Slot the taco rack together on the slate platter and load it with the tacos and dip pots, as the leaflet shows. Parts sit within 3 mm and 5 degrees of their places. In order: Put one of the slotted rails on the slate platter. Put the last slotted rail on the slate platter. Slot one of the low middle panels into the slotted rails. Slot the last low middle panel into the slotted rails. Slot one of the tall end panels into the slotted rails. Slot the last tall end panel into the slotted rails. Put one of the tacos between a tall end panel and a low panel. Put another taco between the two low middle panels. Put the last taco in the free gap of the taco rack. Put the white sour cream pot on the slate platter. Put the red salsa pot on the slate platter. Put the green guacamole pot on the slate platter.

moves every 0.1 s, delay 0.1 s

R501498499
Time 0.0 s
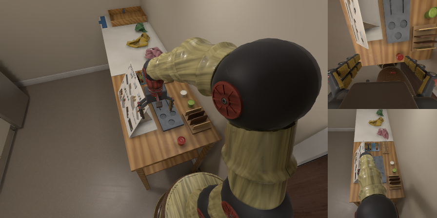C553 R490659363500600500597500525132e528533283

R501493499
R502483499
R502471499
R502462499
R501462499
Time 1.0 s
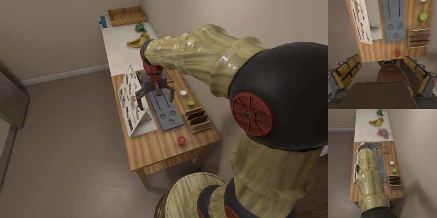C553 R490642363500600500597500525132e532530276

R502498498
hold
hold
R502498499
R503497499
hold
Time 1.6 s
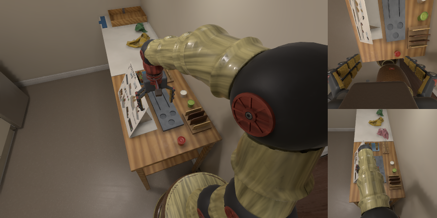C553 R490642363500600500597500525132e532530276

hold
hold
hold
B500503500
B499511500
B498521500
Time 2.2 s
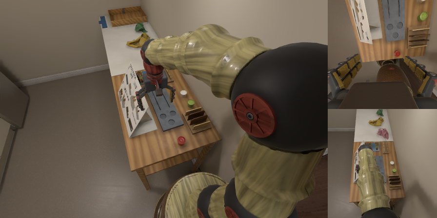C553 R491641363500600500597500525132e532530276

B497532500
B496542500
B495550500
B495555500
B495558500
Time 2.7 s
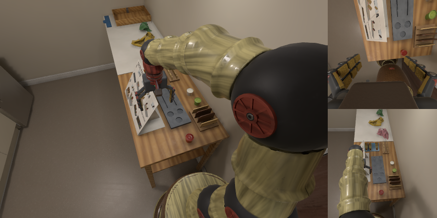C553 R490641363500600500597500525132e531530275

B495558500
B494556500
B495552500
B496545500
R503498499 B497536500
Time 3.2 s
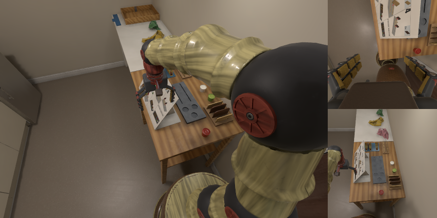C553 R491641363500600500597500525132e533530276

B497526500
B498515500
B499506499
B500504494
B500507487
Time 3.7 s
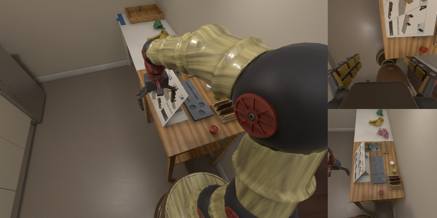C553 R492641363500600500597500525132e534530276

B499511480
B499515473
B499519466
B499523459
B499526452
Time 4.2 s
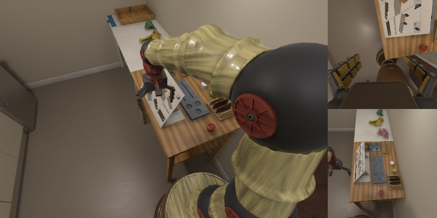C553 R490641363500600500597500525132e532530276

B499530446
B499534440
B498537435
B499539430
B499542426
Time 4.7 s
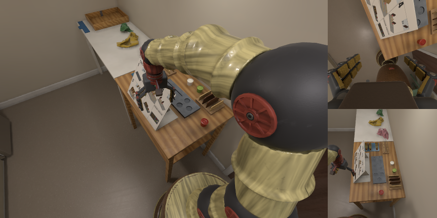C553 R490641363500600500597500525132e532530276

B499545421
B499547418
B499548415
B499550412
B500551410
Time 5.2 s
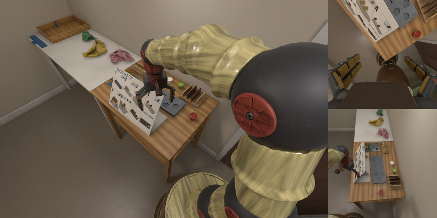C553 R490641363500600500597500525132e532530276

B500552409
B500552408
B499552407
B499552408
B499551409
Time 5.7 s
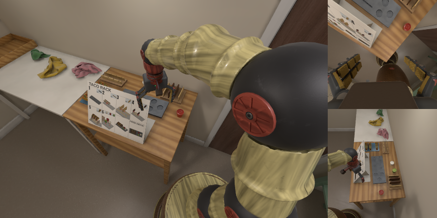C553 R491641363500600500597500525132e532530276

B500551411
B500550413
B500548415
B499546418
B499544422
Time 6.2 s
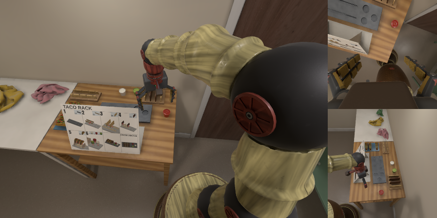C553 R491641363500600500597500525132e532530276

B499542426
B499539431
B499536436
B499533442
B499530447
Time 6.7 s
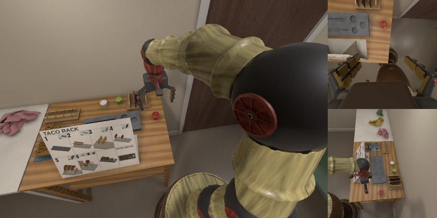C553 R491641363500600500597500525132e532530276

B499526453
B499522460
B499519467
B499515474
B499511481
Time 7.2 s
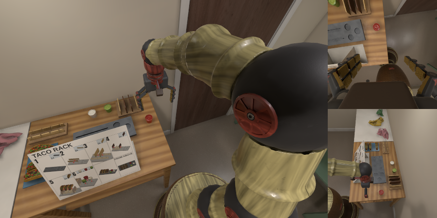C553 R491641363500600500597500525132e532530276

B499507488
hold
B499505499
B499512501
B498521500
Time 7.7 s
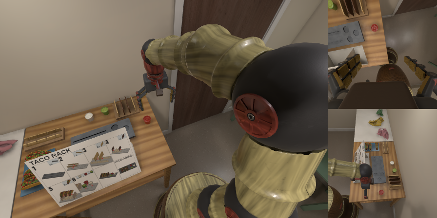C553 R491641363500600500597500525132e532530275

B498529500
B497537500
B496545500
B495551499
B495556499
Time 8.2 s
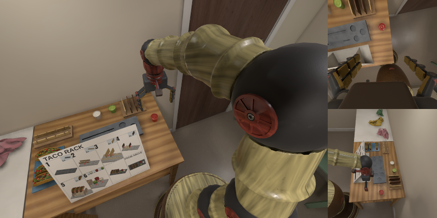C553 R490641363500600500597500525132e531530275

B495560500
B494562500
B494563500
B494563500
B494562500
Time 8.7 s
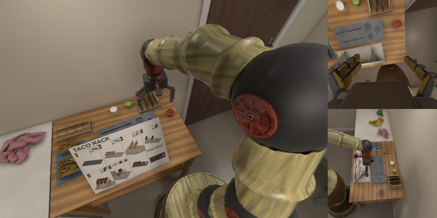C553 R491641363500600500597500525132e532530275

B495559499
B495555499
B496549500
B496543500
B497536500
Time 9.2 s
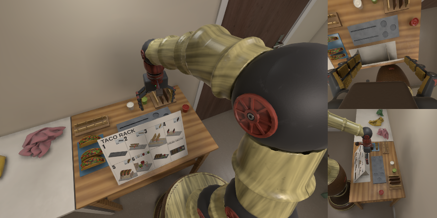C553 R491641363500600500597500525132e533530276

B497528500
B498519500
B499510500
hold
hold
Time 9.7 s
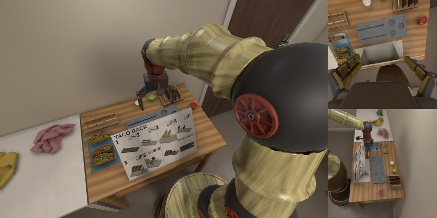C553 R492641363500600500597500525132e534530276

hold
hold
R498499498500501500460
R493502500500504500460
R485507502500507500460
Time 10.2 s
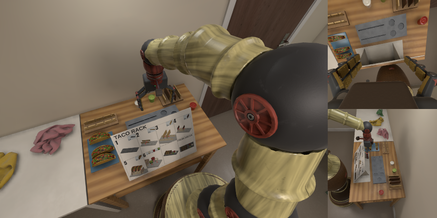C553 R490641363500600500597500524132e532530276

R474514505500512500500
R465519506500515500460
R460522506500517501460
R459522505501517501460
R460522505501518501460
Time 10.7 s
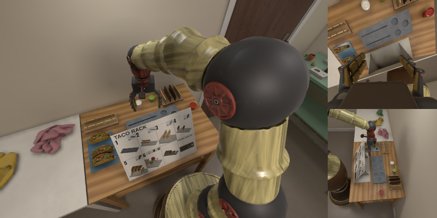C553 R477649366501600499600499504102e524533285

R460521506501518501460
R461522506500518501460
R460523506501518501460
R460523506501518501460
R460523506501518502460
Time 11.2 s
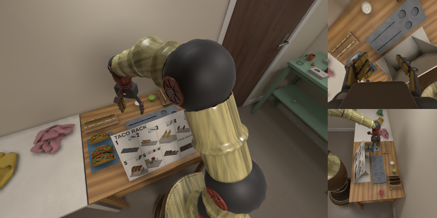C553 R456661369502600499596498472088e511540296

R460523506501517502460
R460523506501517501460
R460523506501518501460
R460524506501518501463
R460524506500518502500
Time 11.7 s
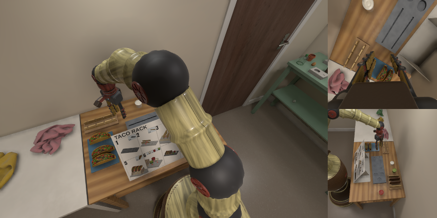C553 R436673372501600500583499444046e497551305

R460524507500518502500
R460524507501518501500
R460524506501518501500
R460525506501517501500
R462526506501517501500
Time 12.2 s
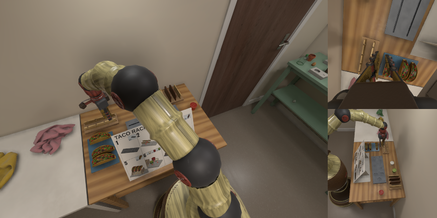C553 R415687376501600499562499422018e482565312

R464527506501517501500
R466525505501515502500
R476520504501511502500
R486515502501507501500
R494506501
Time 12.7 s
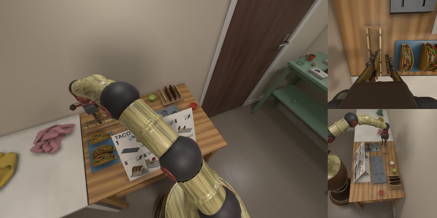C553 R398701379501600499540499408018e470582317

hold
R501497500
R502498499500500501500
hold
hold
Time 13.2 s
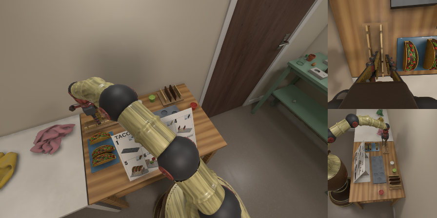C553 R396703379501600500537500407018e468584318

R502508500
R503517501
R504522500500501500500
R502516500500501501482
R502509499
